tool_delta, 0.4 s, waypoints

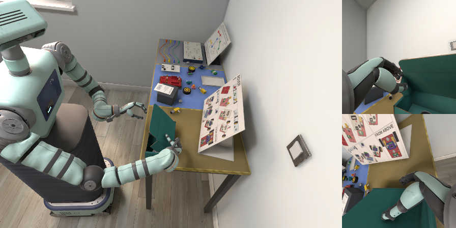R 80 789 535, -24 24 94, 69 72 -1, 81, tips 13 -9 103, 18 89 104, 4 89 106. L -76 721 633, 86 46 -22, -48 60 -64, 20, tips 12 -23 104, 17 -55 105, 3 -56 105. Base. Camera 1691, 7 74 67, 100 -9 0

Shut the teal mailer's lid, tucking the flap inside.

R500500500500500500500t499504500i500499501m500500500 L540506496503503534499t500500500i500500500m500500500 B500500500
